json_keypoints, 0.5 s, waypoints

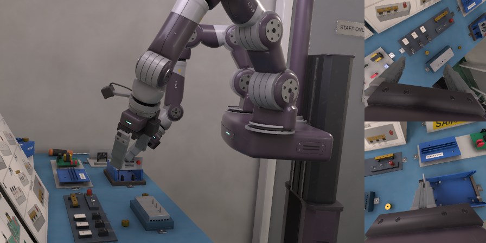R 455 -155 102, 65 21 -73, 31 -95 0, 2. L 420 300 216, 21 -38 -90, -47 -85 25, 94. Base. Camera 352 1258 431, -5 -99 -14, -100 4 7
{"right": {"points": [377.3, -180.1, 189.4, 452.0, -144.3, 102.0, 458.8, -165.2, 102.0]}, "left": {"points": [394.1, 345.5, 324.0, 393.0, 251.6, 230.0, 446.3, 348.4, 201.8]}, "base": [0.0, 0.0, 0.000]}

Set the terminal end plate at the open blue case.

{"right": {"points": [377.1, -180.4, 182.6, 452.2, -145.6, 95.2, 458.3, -164.6, 95.2]}, "left": {"points": [394.2, 345.5, 324.0, 393.1, 251.6, 230.0, 446.3, 348.3, 201.8]}}
